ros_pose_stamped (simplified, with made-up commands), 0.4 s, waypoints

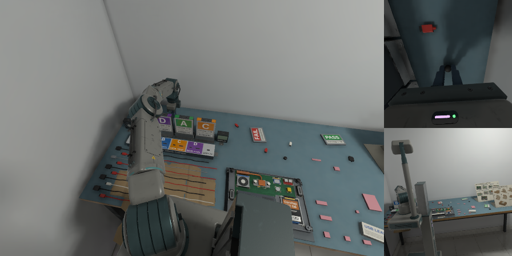R 270 -670 24, 0 0 -100, 9 -100 0, 16. Base. Head -74 49. Camera -55 74 814, 18 -63 -75, -96 -27 0
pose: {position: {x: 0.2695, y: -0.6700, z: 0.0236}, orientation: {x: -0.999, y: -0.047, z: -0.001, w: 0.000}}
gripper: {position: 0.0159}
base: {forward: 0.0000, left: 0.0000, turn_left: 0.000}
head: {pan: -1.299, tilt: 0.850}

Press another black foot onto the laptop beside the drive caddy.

pose: {position: {x: 0.2632, y: -0.6382, z: 0.1572}, orientation: {x: -0.995, y: -0.103, z: 0.001, w: -0.001}}
gripper: {position: 0.0000}
base: {forward: -0.0002, left: 0.0000, turn_left: 0.000}
